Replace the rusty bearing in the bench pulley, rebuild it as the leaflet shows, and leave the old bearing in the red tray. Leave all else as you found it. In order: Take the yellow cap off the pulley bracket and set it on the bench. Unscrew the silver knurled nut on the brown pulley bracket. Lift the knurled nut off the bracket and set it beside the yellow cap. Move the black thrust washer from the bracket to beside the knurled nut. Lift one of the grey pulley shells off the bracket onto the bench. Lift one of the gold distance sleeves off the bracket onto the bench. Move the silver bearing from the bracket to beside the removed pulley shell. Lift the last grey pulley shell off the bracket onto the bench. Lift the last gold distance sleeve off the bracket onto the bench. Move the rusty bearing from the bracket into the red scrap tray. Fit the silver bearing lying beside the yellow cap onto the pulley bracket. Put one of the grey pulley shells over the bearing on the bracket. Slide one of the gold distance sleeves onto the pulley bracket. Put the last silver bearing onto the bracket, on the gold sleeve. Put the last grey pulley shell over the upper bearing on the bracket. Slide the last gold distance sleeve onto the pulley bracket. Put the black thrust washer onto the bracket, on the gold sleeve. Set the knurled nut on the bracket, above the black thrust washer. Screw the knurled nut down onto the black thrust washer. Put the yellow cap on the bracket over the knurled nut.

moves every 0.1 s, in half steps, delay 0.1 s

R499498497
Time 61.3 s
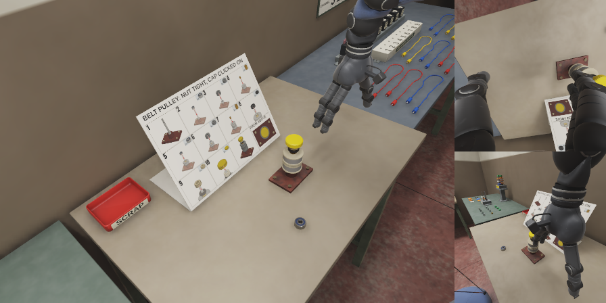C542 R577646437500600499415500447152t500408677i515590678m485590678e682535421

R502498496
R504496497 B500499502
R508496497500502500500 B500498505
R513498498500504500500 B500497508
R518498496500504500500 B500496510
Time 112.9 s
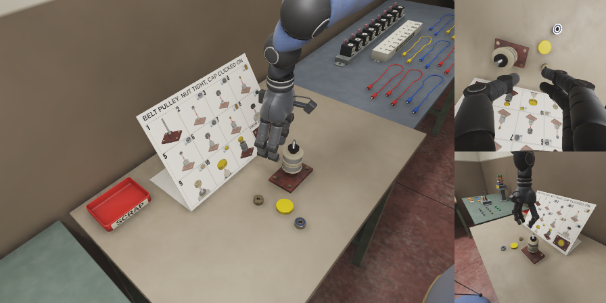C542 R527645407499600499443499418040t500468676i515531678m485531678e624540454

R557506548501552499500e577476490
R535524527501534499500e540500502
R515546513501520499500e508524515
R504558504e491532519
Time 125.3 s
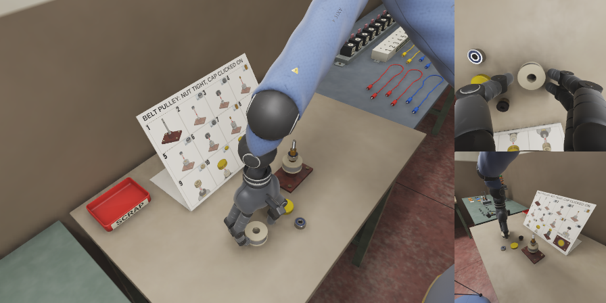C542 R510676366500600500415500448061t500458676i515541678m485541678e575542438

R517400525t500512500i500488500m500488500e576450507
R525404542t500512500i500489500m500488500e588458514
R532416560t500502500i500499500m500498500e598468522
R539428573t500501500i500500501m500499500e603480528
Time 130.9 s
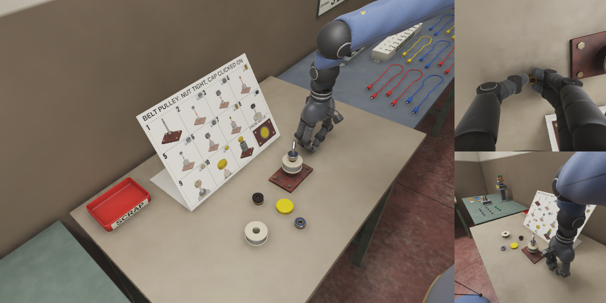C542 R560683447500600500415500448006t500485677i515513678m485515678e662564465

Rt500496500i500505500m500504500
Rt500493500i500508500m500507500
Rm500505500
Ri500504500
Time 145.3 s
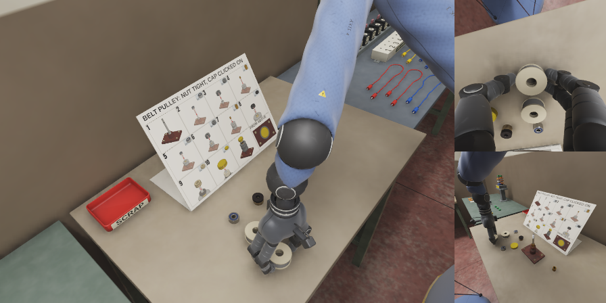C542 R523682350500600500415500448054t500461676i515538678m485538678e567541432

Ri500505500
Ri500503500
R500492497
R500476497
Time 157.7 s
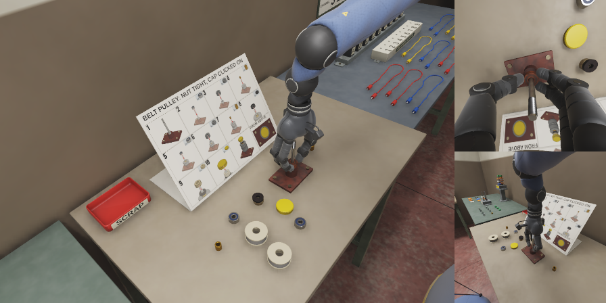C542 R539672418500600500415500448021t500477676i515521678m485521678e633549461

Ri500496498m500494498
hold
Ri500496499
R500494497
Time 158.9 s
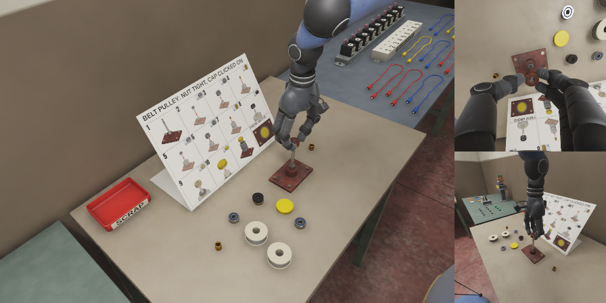C542 R539650418499600500415499448020t500478676i515520677m485521678e639540455

R479472498t500508497
R456488496
R428498492e431488489
R407502487e410486484
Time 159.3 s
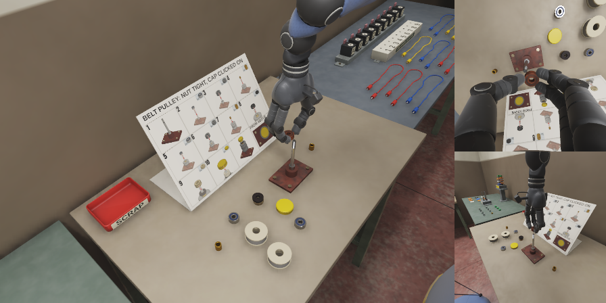C542 R533645418500600499415500448020t500478676i515520677m485521678e636537453

R398504479e401490479
R395504473e398496476
R395502468e398498474
R397502464e399500472
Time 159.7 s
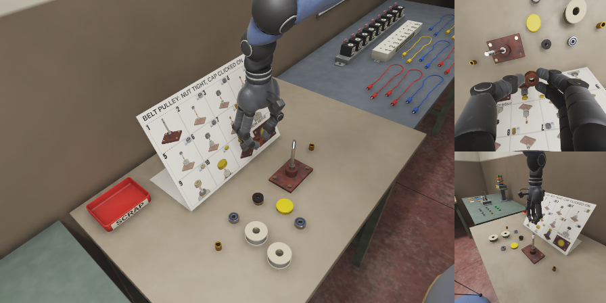C542 R512646415501600499415501448020t500478676i515520677m485521678e615533449

R399502457e401502468
R400500453e403504464
R402500448e404506460
R404500447e406508456
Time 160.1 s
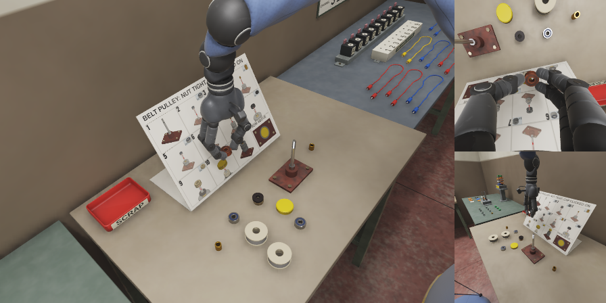C542 R490647406501600500414501448020t500478676i515520677m485521678e593532441

R404500444e409510453
R405498443e409512450
R405500443t500507498i500496499e411512446
R404502444i500495499e409516442
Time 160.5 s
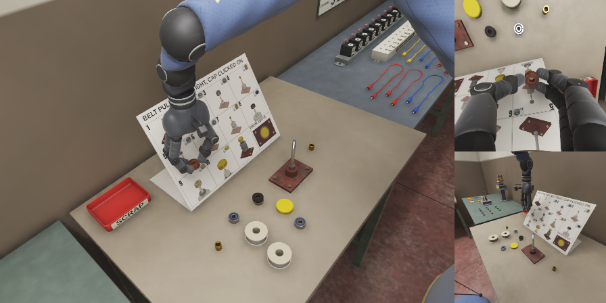C542 R469647396501600500415501448020t500478676i515520677m485521678e573533430

R404506447i500496499e412520439
R403508453i500495498e414524438
R400512461t500508497m500492497e414530435
R397516472e414536432
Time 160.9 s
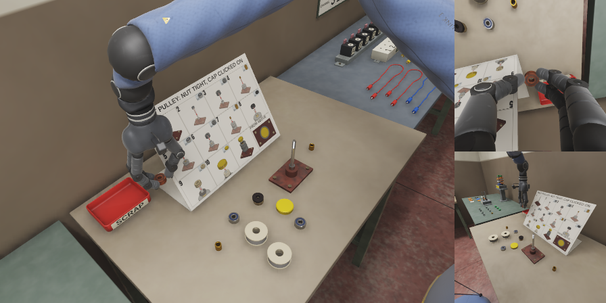C542 R448650386501600499414501448020t500478676i515520677m485521678e554536417

R397524491e417544435
R398532509e420552438
R405538529
R413540541
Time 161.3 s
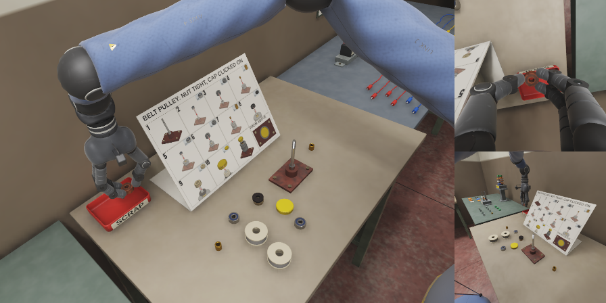C542 R427656386501600499415501448020t500478676i515520677m485520678e537544403

R430538547
R447534543
R469526531
R488518516
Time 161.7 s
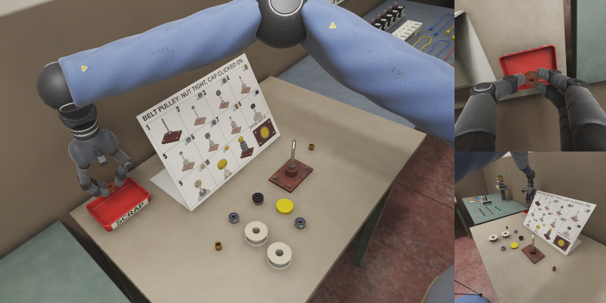C542 R413664395501600499414500448020t500478676i515520677m485520678e525556394

R498508504
R503504500t500505498i500497499m500494498
R501500499
hold
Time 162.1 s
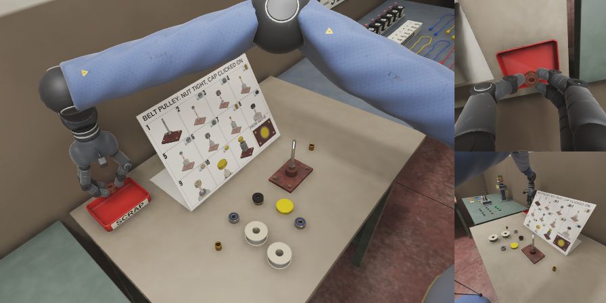C542 R412666396500600500414500448020t500478676i515520677m485520678e523559394

R500498497t500506498
hold
R504500496
R515512492
R522528488e506508519
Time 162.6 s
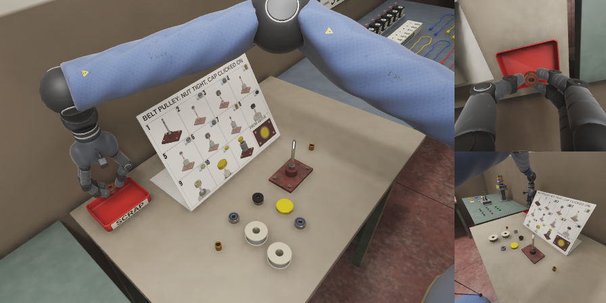C542 R412667396500600500414500448020t500478676i515520677m485520678e524559394

R520550490
R514560495
R507554496
R503532497t500505499i500498500m500496499
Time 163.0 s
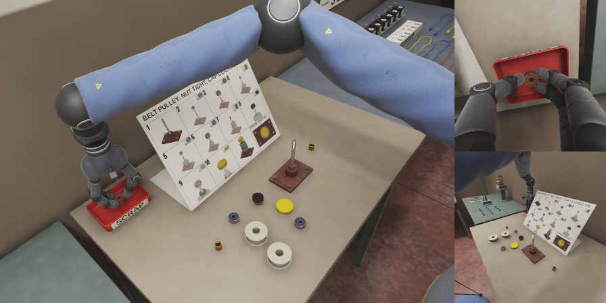C542 R416679395500600500415500448020t500478676i515520677m485520678e525563400

R502514496t500502500i500499500m500499500
R502504496t500499500i500501500m500501500
Rt500498500i500502500m500502500
R501498499t500496500i500503500m500503500
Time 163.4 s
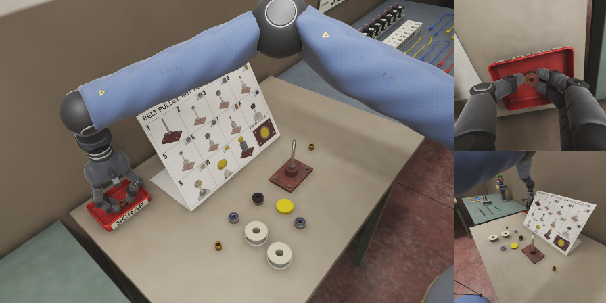C542 R416681394500600500414500448023t500476677i515521678m485522678e525565401

Rt500496500i500505500m500504500
Rt500495500i500506500m500506500
R500498497
hold
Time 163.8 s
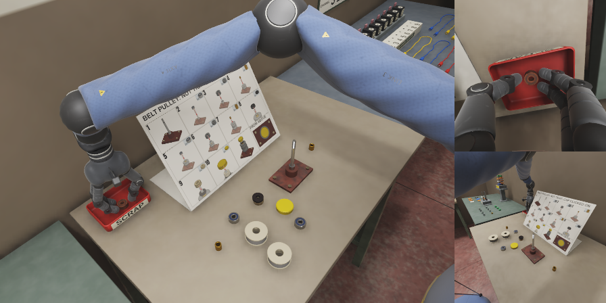C542 R416681395500600500414500448033t500472677i515526678m485526678e525565401

R500494497t500498500i500502500m500502500
R502478496i500502500m500502500
R502462496
R506460495
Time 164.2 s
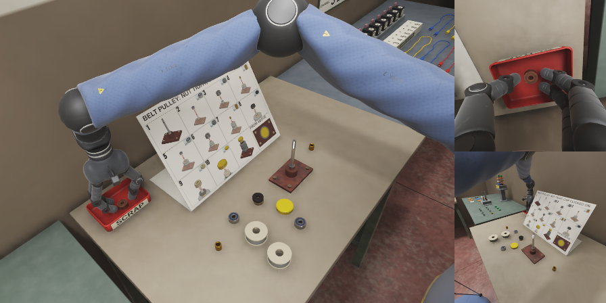C542 R416679394500600500415500448038t500469677i515529678m485529678e525564401

R512468486
R530472468e514474504
R548472449
R570470434
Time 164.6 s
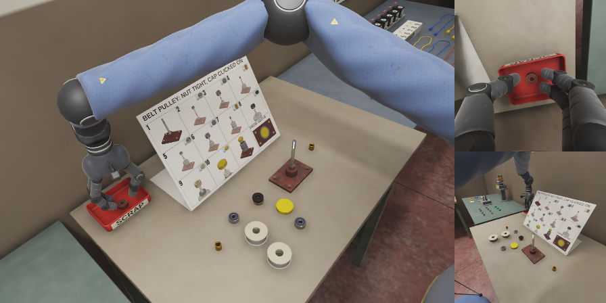C542 R420672390500600500414500448038t500469677i515530678m485530678e528559401

R584470429
R595476438e549464542
R603482456
R610490481
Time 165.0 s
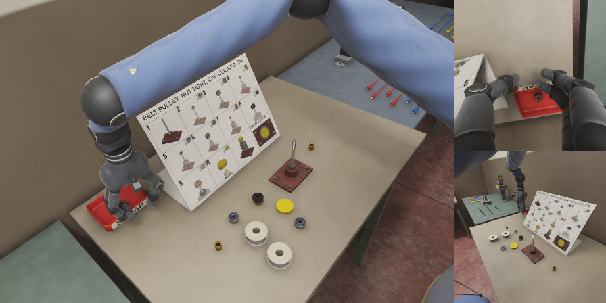C542 R438667377499600501414499448038t500469677i515530678m485530678e538550409

R614500504
R614506518e570490569
R614508521
R617508519
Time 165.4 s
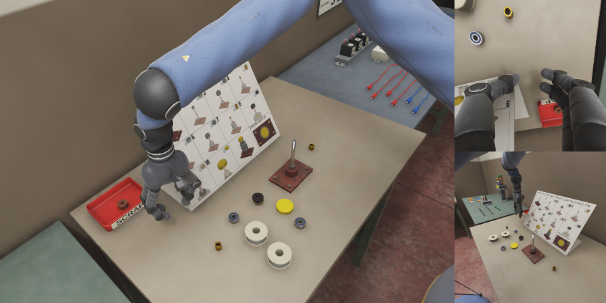C542 R461667378499600500415499448038t500469677i515530678m485530678e553545423

R615506517
R616506511e574496555
R616504506e573494548
R616504497e570498545
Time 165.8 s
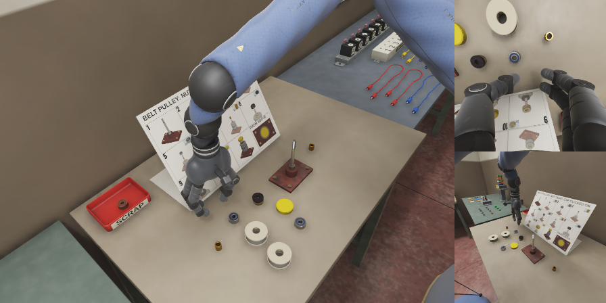C542 R486669381499600500415499448038t500469677i515530678m485530678e570544436

R616504495e571502543
R615502490e569500537
R615500487e568500533
R617500480e566500532
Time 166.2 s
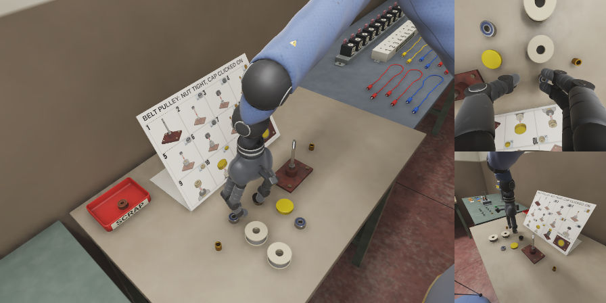C542 R510670380499600500415499448038t500469677i515530678m485530678e585543445

R613502479e562502527
R602502478e553502522
R589504479e543502518
R560504483
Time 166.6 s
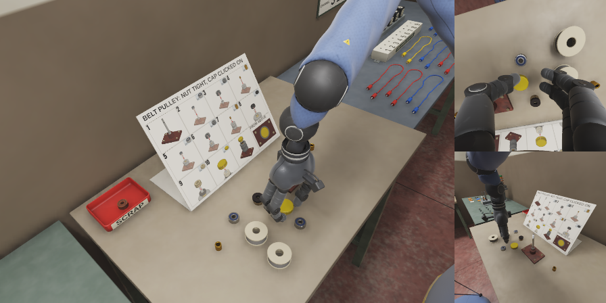C542 R533670375499600500415499448038t500469677i515530678m485530678e599542450

R532506487
R512506492
R502504496
R500502497
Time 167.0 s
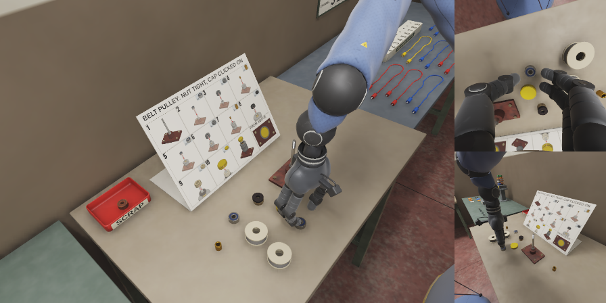C542 R539672374500600500414500448038t500469677i515530678m485530678e601542451

hold
R500498497
hold
R500500497
R503512497
R504526499
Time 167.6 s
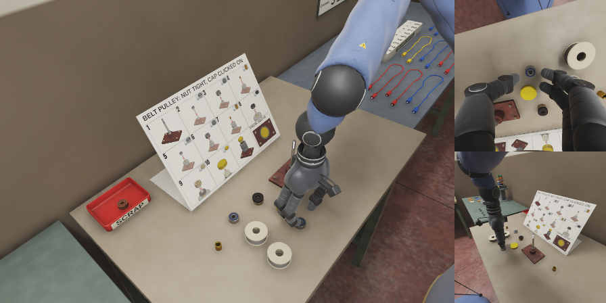C542 R539672374500600500415500448038t500469677i515530678m485530678e601543451

R504538499
R503540497
R500530497e487522506
R500518497t500504500i500497500m500495500
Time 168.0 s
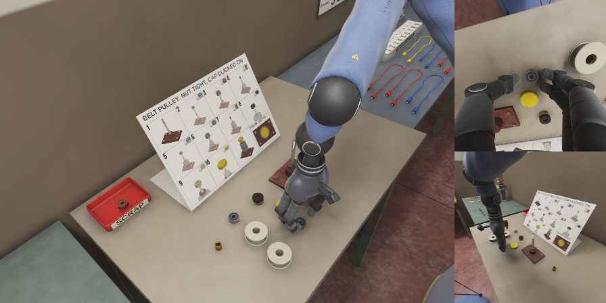C542 R540680374500600500415500448038t500469677i515530678m485530678e597548453

R500506497i500496500
R501502499t500504500i500496500
Rt500503499i500498500m500498499
Rt500501500i500498500m500499500
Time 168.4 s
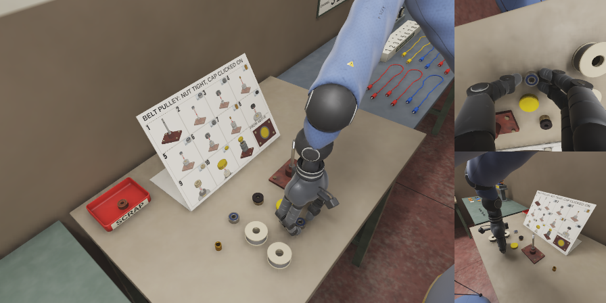C542 R540683374500600500415500448030t500473677i515526678m485526678e596549453

Rt500504500i500497500m500495500
Ri500496500
Rt500504500i500496500m500495500
Rt500501500i500496500m500499499
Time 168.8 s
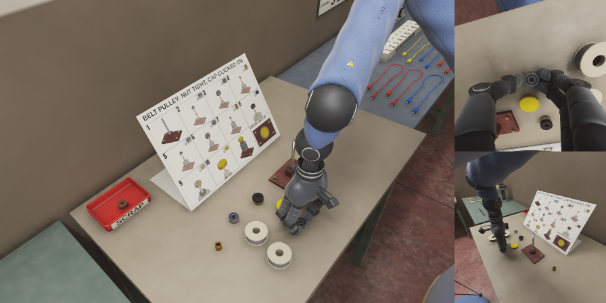C542 R540683374500600500415500448025t500476676i515524678m485522678e596549453

Rt500499500i500496500
Rt500502499i500499500m500497499
Rt500506498i500498499m500494499
Rt500508498i500498499m500494499
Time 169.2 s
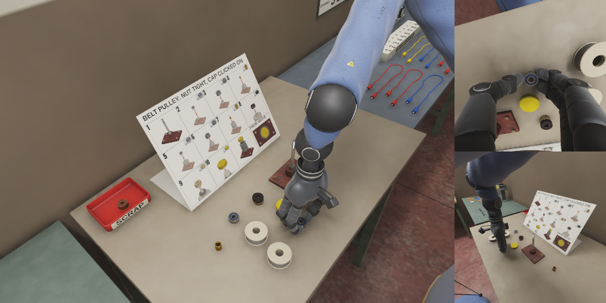C542 R540683374500600500415500448023t500476677i515521678m485522678e596549453

Ri500497499
hold
Rm500494498
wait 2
R500478497
